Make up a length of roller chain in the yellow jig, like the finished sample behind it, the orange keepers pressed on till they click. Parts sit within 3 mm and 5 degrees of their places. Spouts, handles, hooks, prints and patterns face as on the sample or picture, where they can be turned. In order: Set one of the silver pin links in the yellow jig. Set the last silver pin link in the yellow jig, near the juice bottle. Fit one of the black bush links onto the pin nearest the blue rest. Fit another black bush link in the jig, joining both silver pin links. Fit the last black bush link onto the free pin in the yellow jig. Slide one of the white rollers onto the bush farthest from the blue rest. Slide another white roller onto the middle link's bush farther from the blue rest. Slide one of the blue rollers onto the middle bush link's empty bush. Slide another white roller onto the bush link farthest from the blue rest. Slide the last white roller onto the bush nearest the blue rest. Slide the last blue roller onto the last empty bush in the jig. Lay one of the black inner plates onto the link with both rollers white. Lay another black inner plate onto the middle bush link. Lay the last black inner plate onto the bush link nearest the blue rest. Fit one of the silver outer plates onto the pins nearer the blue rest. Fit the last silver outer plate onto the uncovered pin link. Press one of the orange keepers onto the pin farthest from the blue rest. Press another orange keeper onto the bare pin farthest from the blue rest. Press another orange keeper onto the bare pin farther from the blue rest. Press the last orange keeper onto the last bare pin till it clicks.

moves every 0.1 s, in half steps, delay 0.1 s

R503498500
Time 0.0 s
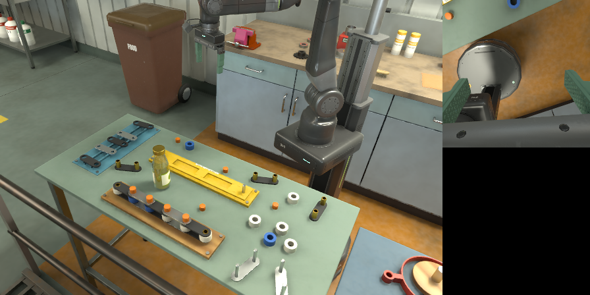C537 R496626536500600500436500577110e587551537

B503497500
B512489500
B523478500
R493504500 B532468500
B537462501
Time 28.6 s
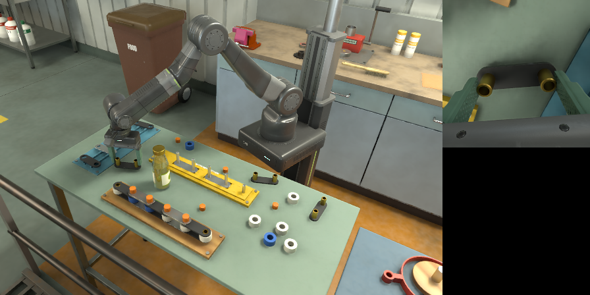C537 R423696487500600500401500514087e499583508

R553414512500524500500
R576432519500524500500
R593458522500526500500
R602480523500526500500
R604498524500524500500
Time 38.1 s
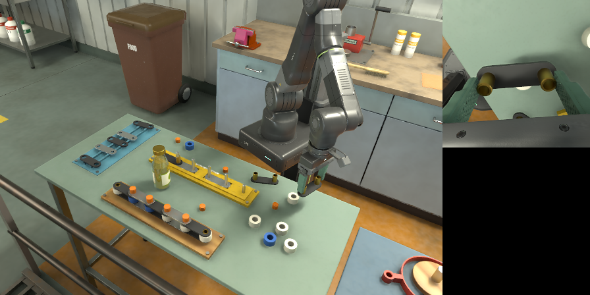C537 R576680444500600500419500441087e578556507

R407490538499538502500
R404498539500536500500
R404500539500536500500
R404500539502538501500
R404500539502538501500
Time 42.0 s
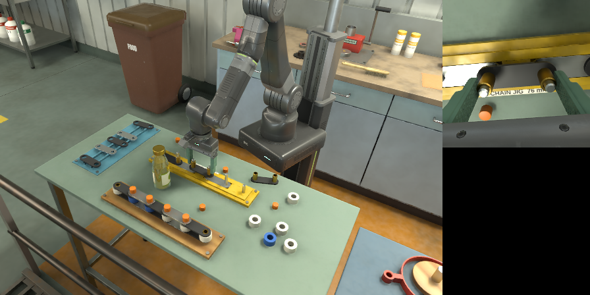C537 R491697478500600500415500553087e535562505

R502504501
R502500501
hold
hold
R502500501502500501515
hold
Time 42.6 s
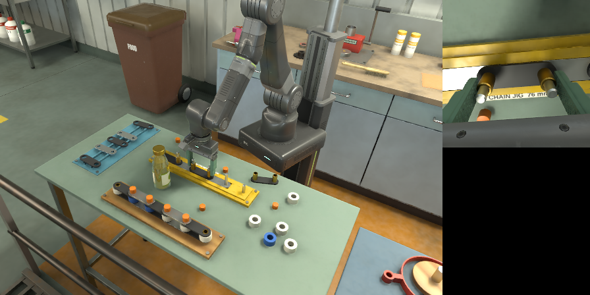C537 R491698478500600500415500553087e535563505

hold
hold
hold
hold
R502486501
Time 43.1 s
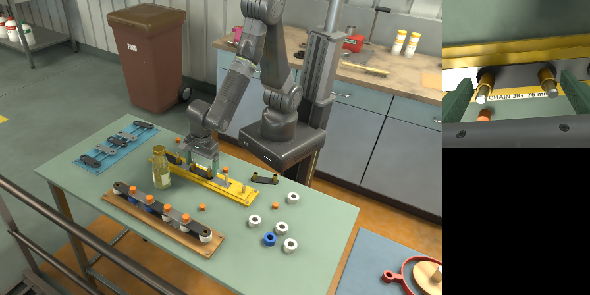C537 R491698478500600500415500553102e535563504

R502466501
R506444502
R517422500499496502500
R543426499500490500500
R577450497500484500500
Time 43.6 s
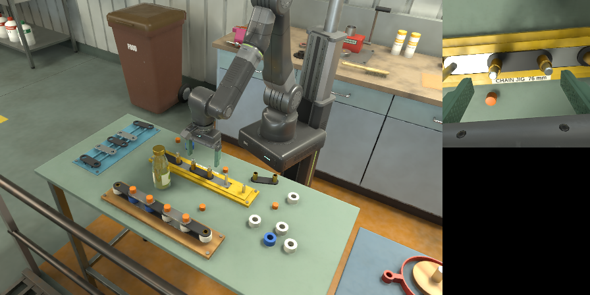C537 R496683478499600500413499550102e546556515

R599476494500482500500
R606490494500480500500
R606498494500480497500
R609500493500480497500
R608506495500480500500
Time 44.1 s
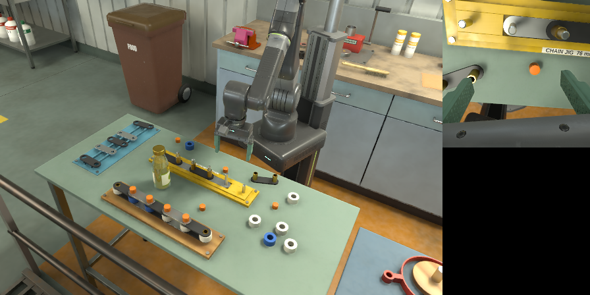C537 R521680476499600500406499535102e558552522

R606516494500482500500
R596534494500482497500
R579558494500480497500
R555566496500484497500
R528560499500488497500
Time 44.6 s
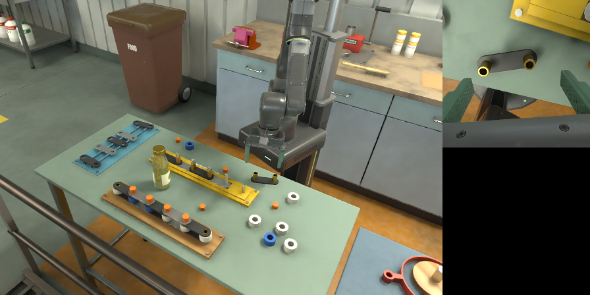C537 R546689474499600500402499518102e566552521

R509540502
R502518501500498500500
hold
hold
hold
hold
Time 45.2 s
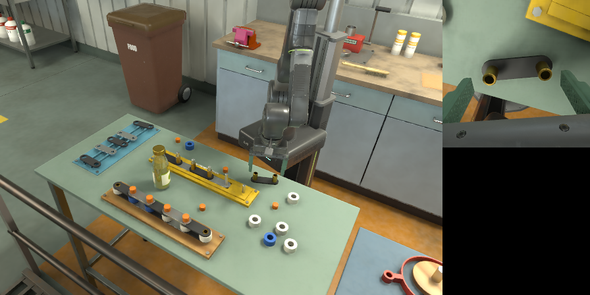C537 R548696474500600500401500514102e567555511

hold
R497500500
hold
R499500502
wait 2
R499512502
R500526503
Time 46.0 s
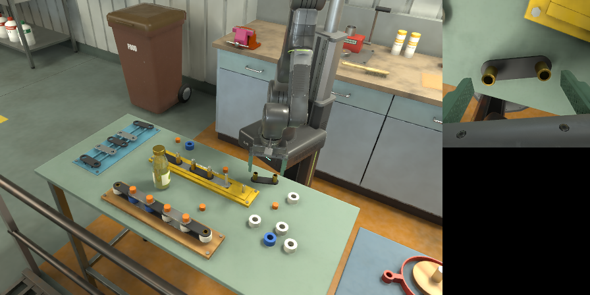C537 R548696474500600500401500514102e567555510

R500528503
R499524502
R499514502
hold
hold
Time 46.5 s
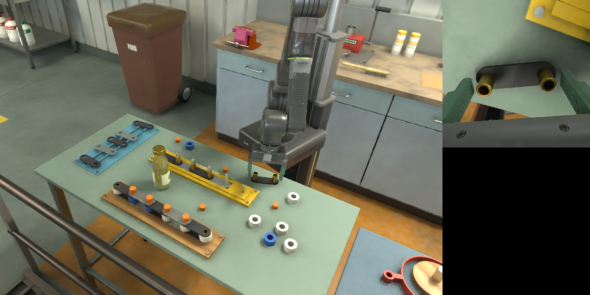C537 R548702474500600500401500514102e566558502

R499498502498500499460
R500498500498500499460
R500500500500500500460
hold
R500500503500500500460
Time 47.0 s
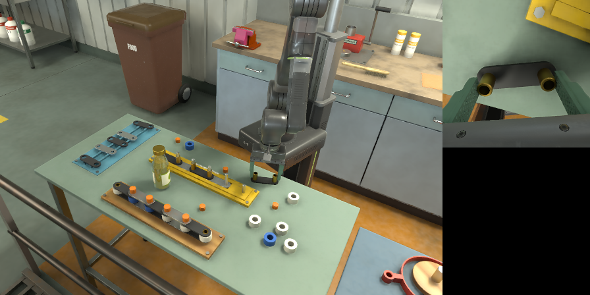C537 R548702474500600500401500514087e566558503

R500500503500500500490
R499498502500500500490
R499484502500500500490
R497464500500502500500
R492440497500510500500
